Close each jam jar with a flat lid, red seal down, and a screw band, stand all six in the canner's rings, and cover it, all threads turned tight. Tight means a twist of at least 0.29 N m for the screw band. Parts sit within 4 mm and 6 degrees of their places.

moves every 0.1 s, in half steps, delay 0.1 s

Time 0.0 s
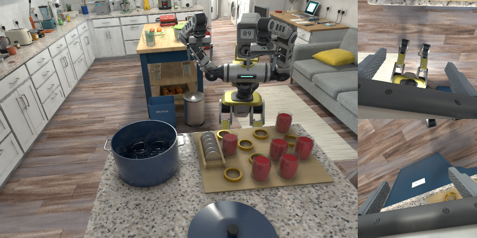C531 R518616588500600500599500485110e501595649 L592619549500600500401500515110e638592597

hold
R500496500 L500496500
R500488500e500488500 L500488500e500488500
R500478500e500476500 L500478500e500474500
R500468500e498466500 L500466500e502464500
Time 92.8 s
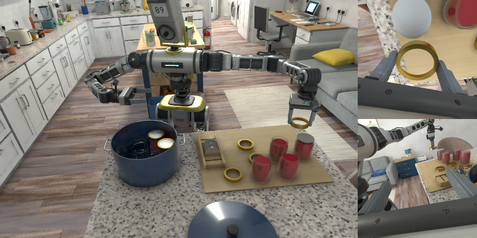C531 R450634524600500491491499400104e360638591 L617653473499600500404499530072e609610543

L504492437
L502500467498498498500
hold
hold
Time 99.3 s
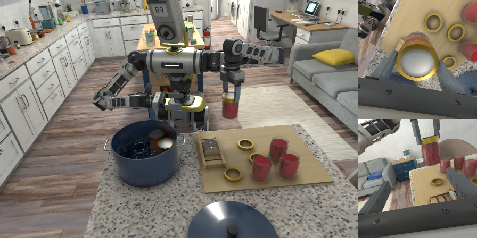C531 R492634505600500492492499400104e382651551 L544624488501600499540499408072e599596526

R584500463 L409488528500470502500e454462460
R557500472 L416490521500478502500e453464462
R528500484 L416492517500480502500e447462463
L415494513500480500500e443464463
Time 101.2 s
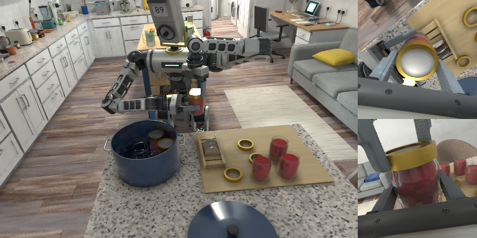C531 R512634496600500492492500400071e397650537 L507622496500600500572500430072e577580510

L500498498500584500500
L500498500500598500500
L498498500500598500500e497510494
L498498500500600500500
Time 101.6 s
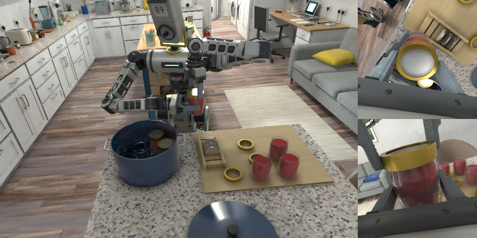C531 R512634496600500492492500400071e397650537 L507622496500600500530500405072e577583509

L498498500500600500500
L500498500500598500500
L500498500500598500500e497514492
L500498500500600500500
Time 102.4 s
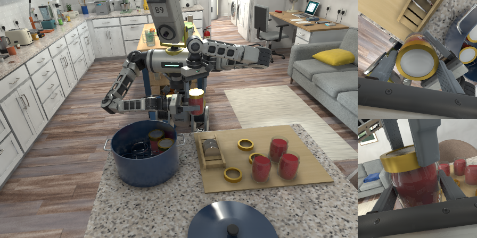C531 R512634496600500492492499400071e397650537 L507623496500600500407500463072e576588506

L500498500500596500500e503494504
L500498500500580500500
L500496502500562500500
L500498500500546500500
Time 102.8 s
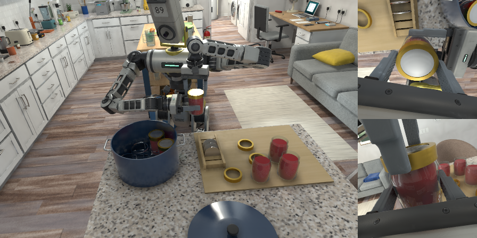C531 R512634496600500492492499400071e397650537 L507623496500600500403500525072e576588506

L500498500502534500500e498500498
L500498500502526500500
L500496502500522500500
L500498502500520500500
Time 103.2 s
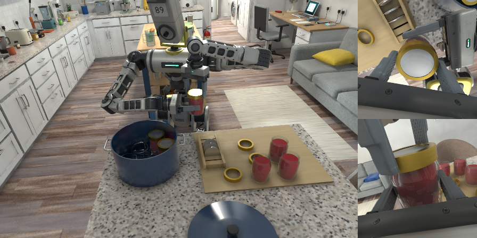C531 R512634496600501492492500400071e397649537 L507623496500600500416499555072e576589505

L500498502500522500500
R500500500500500500500 L500496500500498500500
hold
hold
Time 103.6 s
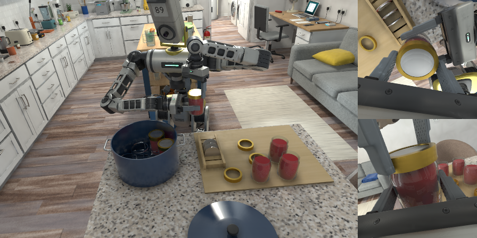C531 R512634496600501490490499400071e397649537 L507623496500600500424500565072e576590505

R500500500
hold
hold
L500498500500504500500
L500498500500512500500
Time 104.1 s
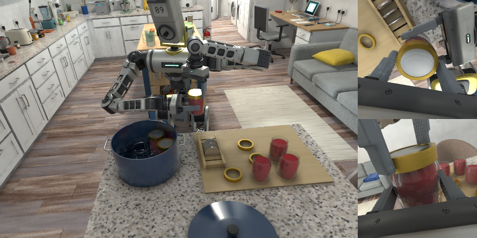C531 R512634496600501492492499400071e397649537 L507623496500600500422499562071e575590505

L500496500498514500500
L500496502498516500500
L500496502500514500500
hold
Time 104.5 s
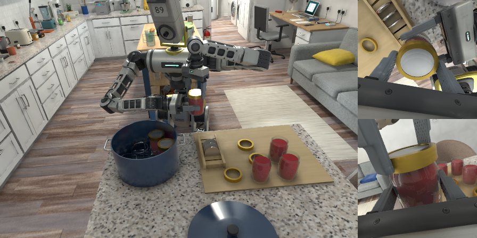C531 R512634495599501489489499401071e396648537 L507623496499600500427500568072e576590505

L500498500500506500500
hold
hold
L500496500500508500500
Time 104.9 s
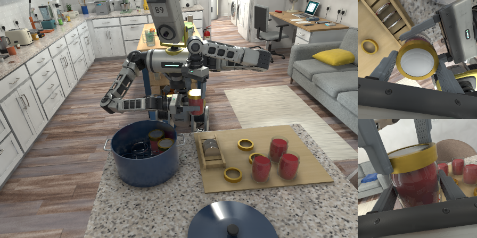C531 R512634495599501490490499401071e397649537 L507623496499600500428499570071e576591505

L500496500500514500500
L500498500500516500500
L498498502500514500500
hold
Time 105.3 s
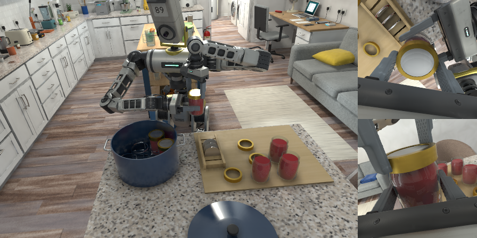C531 R512634495599501488489499401071e396648537 L507623496499600500433499574071e575591505

hold
L500498502500508500500
hold
R501498504500494500533
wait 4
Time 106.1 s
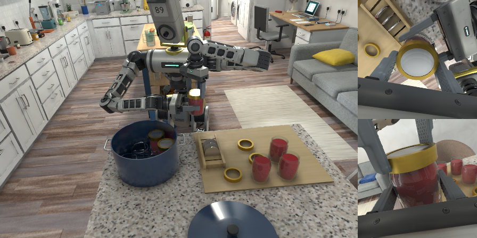C531 R512634495599501488488499401071e396648537 L507623496499600500434500575071e575591505

hold
hold
hold
L500496500500498500500
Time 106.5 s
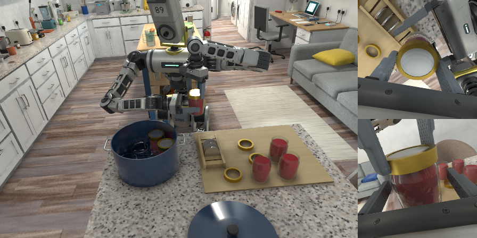C531 R512634496599501490490499401104e396649537 L507623496499600500436500577071e575591505

R500500500
hold
hold
R472500502
R442500506
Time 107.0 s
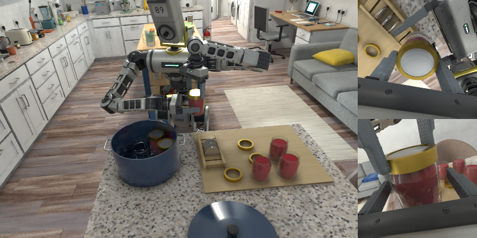C531 R512634496600501491491499400104e397649537 L507623496500600500436500577071e575591505

R409500514 L498496500
R388500525 L496496499500496500500
R382500542 L477496495500488500500e481484494
R387500557 L452496488498478498500e462470489
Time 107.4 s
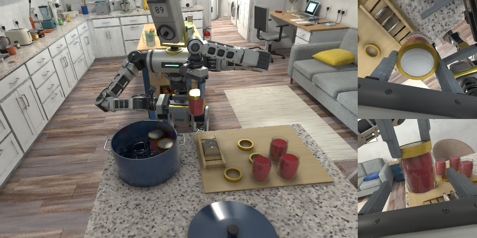C531 R494634498600501490490499400104e385651548 L507623496499600500435499576071e575591504

R388500565 L423496480498468498500e433460481
R388500569 L400498473500460500500e410464476
R392500569 L402498473500456500500e408476478
R400500566 L410498478500452500500e415482485
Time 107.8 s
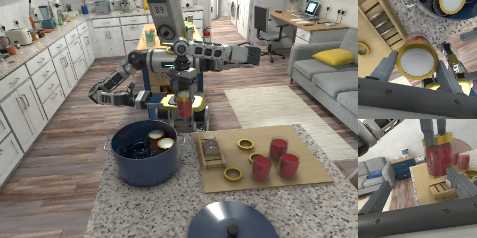C531 R469634512600501490490499400104e369648571 L491623491500600500419500559071e561584500

R422500553 L410498478498438502500e414480493
R446500535 L402498475498422502500e405480498
R472500518 L391498470500412500500e388484505
L383498467500412500500e375492514
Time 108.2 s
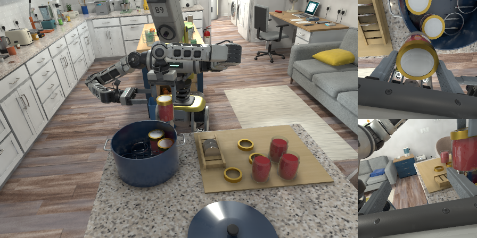C531 R451634523600501490491499400104e361639591 L471623486500600500401500515071e541580498

L385498469498424500500e372500523
L395498471498436502500e377508530
L420498478498452502500e403512531
L448500487500470502500e431514525
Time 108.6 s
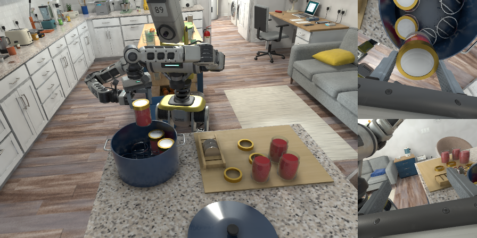C531 R450634524600501491491499400104e360639592 L449623480501600500407501463071e513580503

L475498493500486500500e464508517
Le487502508
hold
hold
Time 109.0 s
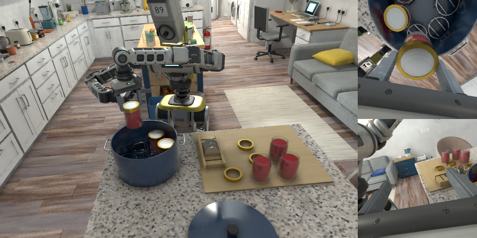C531 R450634524600501491491499400104e360639592 L439624477501600500416501446071e503582506

L500496500
hold
L500510502
L502538502500500502500
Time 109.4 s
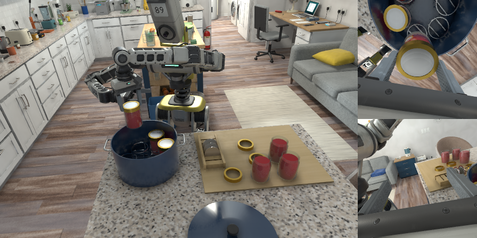C531 R450634524600501491491499400104e360639592 L439624477501600500416501446071e503582507

L504568499
L504594497
L500602500
L500594502
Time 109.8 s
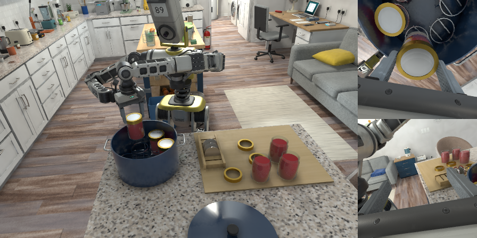C531 R450634524600501491491499400104e360639592 L439641477500600500416500446071e507588502

L500578502
L500564502
L500548500
L502534500
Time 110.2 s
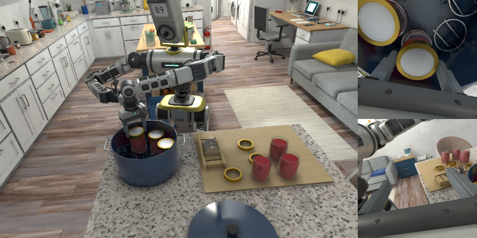C531 R450634524600501491491499400104e360639592 L439659477500600500416500446071e508597499

L500522502500500500512
L500508502
hold
L500502500
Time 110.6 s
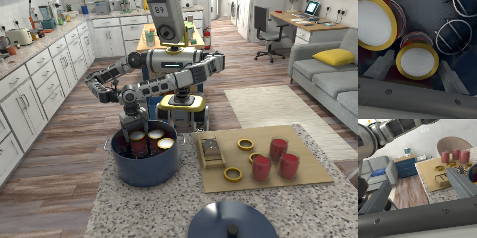C531 R450634524600501491491499400104e360639592 L439663477500600500416500446083e508599499

hold
hold
hold
L500476500
L502452500500502500500
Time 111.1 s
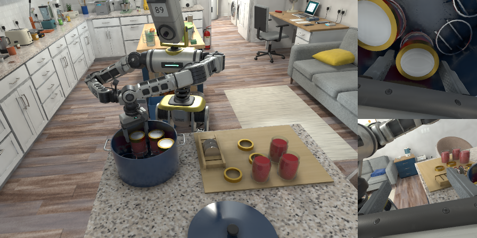C531 R450634524600501491491499400104e360639592 L439663477500600500416500446083e508600499

L510444499
L524450497500504500494
L551460489500510500500e551466489
L581468483500516500500
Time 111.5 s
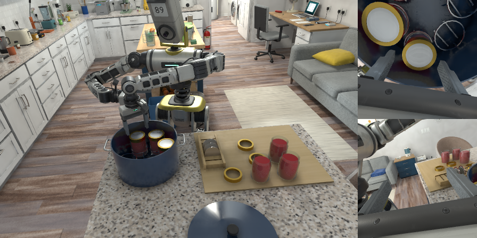C531 R450634524600501491491499400104e360639592 L441653477500600500415500447080e511594498

L604476478500518500500
L618484476502520500500
L622488476502522498500
L622492476500522498500
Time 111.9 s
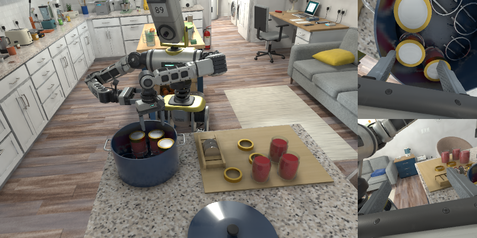C531 R450634524600501491491499400104e360639592 L460647473499600500410499457077e532589495

L622496474500524500500
L622502474500526500500e603506517
L622510476500524498500e596506524
L620516476502518498500
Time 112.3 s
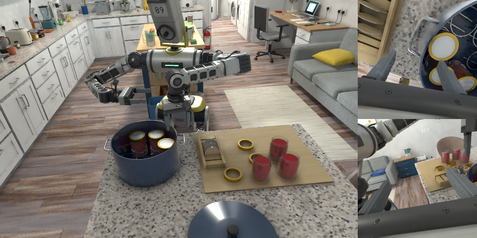C531 R450634524600501491491499400104e360639592 L486646467499600499403499474077e556590497

L614528477502514498500
L604538480500514498500
L579536486500510500500
L549528491500506500500
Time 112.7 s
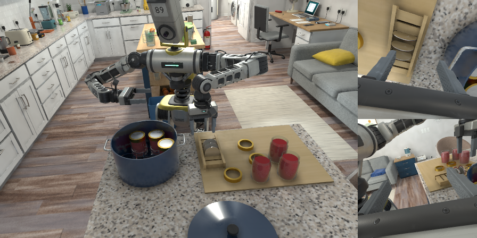C531 R450634524600501491491499400104e360639592 L515651462500600500401500490077e575595503

L524516495
hold
hold
hold
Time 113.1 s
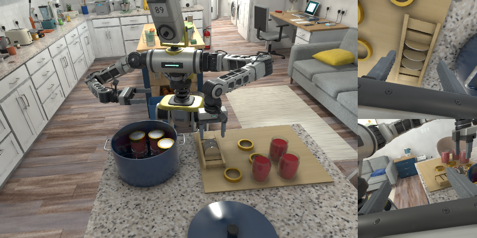C531 R450634524600501491491499400104e360639592 L522655461500600500400500492077e579597505

hold
L500520498
L499544496500502500500
L499568496
L500576498e495524493
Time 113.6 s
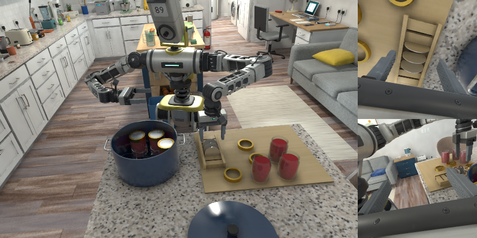C531 R450634524600501491491499400104e360639592 L522658461500600500400500492077e579599505

L500566500e493518493
L500548500500500500500
L500534500
L500526500
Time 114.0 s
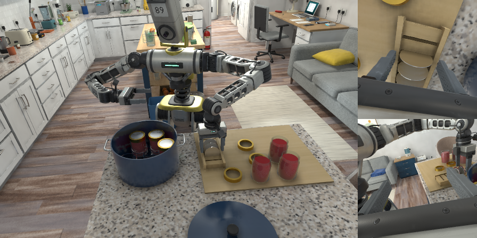C531 R450634524600501491491499400104e360639592 L522674460500600500400500493077e577604503

L500516500
hold
L500500500
L500500500500500500486
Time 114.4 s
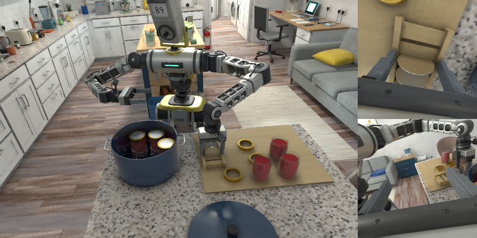C531 R450634524600501491491499400104e360639592 L522678460500600500400500493077e577605503

hold
hold
hold
L500496500
L500482500500500500496
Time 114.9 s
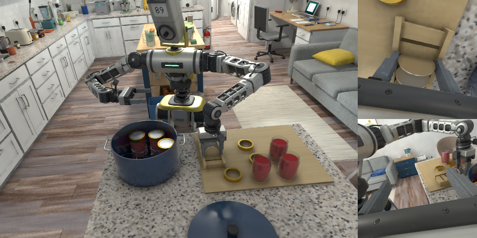C531 R450634524600501491491499400104e360639592 L522678460500600500400500493066e577605503

L500466500
L500468502
L500478500
L499490492
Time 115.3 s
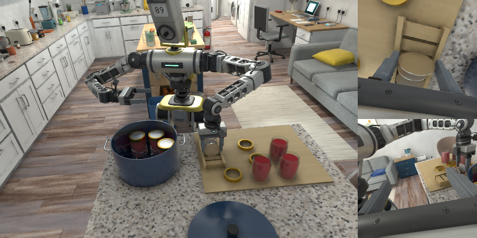C531 R450634524600501491491499400104e360639592 L522673460500600500400500493066e578603503

L500502488
L501512492
L501514494
L500510498
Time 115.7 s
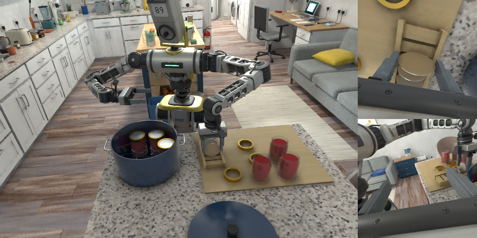C531 R450634524600501491491499400104e360639592 L522672459500600500400500493066e577604503

hold
hold
L500482500
L500456500
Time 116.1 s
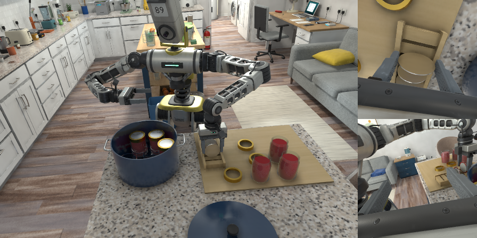C531 R450634524600501491491499400104e360639592 L522673458500600500400500493066e577604503

L500438500
L500438502500496500500
L502450500500480500500
L506462501500460500500e501478504
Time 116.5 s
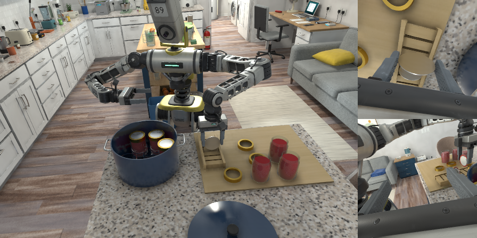C531 R450634524600501491491499400104e360639592 L522661458500600500400500492066e578600504

L516466502500440500500e507478509
L529468502500424500500e516484514
L539476505502412500500e525494519
L549486506500404500500e531498524
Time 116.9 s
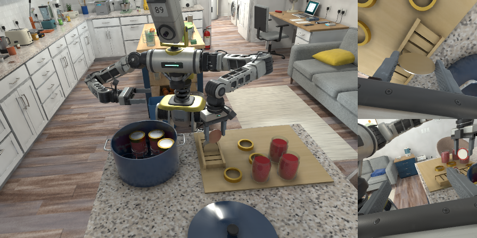C531 R450634524600501491491499400104e360639592 L524654459500600500409500458066e580596506

L557494507500400500500e536500530
L564498508500400500500e539502533
L566498507500398500500e536508532
L567498505500398500500e534508532
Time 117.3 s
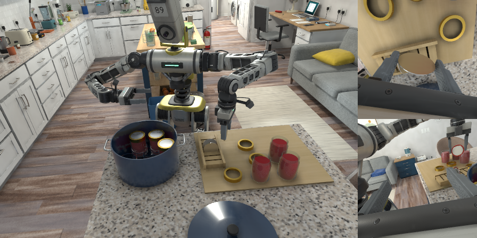C531 R450634524600501491491499400104e360639592 L537651460500600500469500405066e587596512

L565498506500398500500e530506530
L566500507500398500500
L566500507500398500500
L566498507500398500500
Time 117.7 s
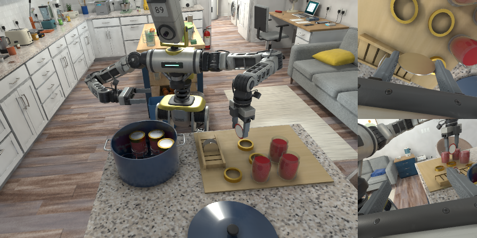C531 R450634524600501491491499400104e360639592 L552651462500600500545500411066e595598520

L566496507500398498500
L566496507502398498500
L568498507500400500500
L570498507500400500500e521510534
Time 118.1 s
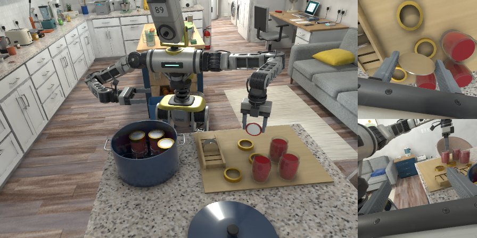C531 R450634524600501491491499400104e360639592 L567650463500600500595500469066e600601527

L568496507500406500500e516506528
L561496506500416500500
L549498506500436500500
L533500504500456500500
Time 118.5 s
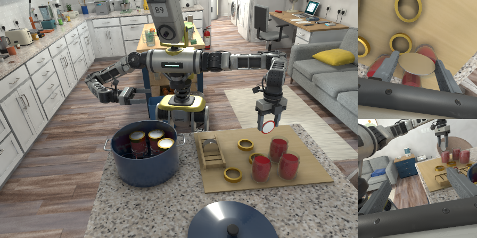C531 R450634524600501491491499400104e360639592 L581650465499600500592501538066e604604533

L516500502502478498500
hold
L500500498500500500500
L500500500
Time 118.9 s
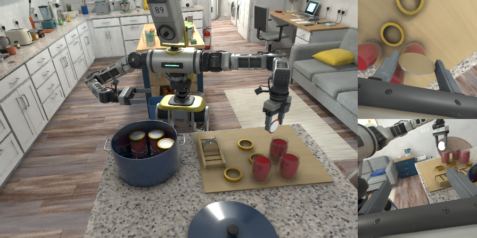C531 R450634524600501491491499400104e360639592 L586650466500600500583500556066e605604534

L500502500
L496514503
L495528505
L500530502
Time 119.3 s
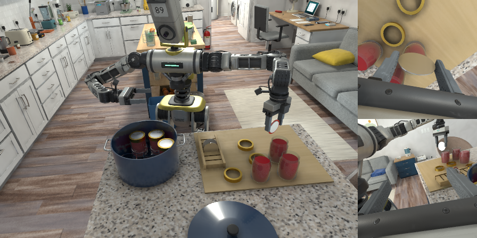C531 R450634524600501491491499400104e360639592 L586651466500600500583500556066e605605535

L504524497
L509514489
L512508482
L514508480
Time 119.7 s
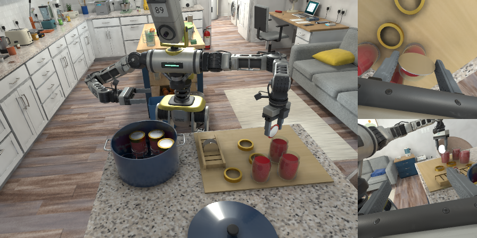C531 R450634524600501491491499400104e360639592 L586656465500600500583500556066e605606534

L514510480
L514514480
L514516480498500498500
L512514480
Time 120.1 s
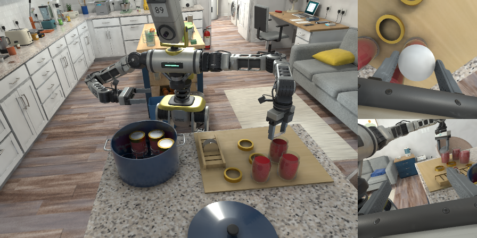C531 R450634524600501491491499400104e360639592 L589658461500600500583500556066e603605531

L510510483
L507506489
hold
hold
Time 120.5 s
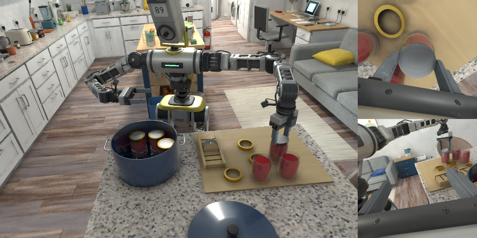C531 R450634524600501491491499400104e360639592 L591661457500600500583500556066e602604529

hold
L498500502
L499500504
hold
L500500500500500502522
